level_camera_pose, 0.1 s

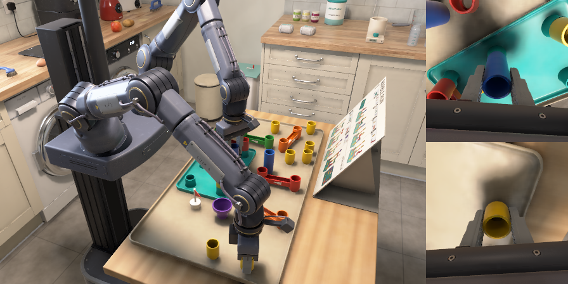R 70 729 569, 0 100 0, -9 0 -100, 33. L 55 664 953, 0 100 0, -83 0 -56, 33. Base. Camera 761, -1 55 84, 100 2 0
R517682392500600500491500400033 L514666488500600500417500444033 B500500500

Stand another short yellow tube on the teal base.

R517682392500600500490500400000 L514667489500600500417500444000
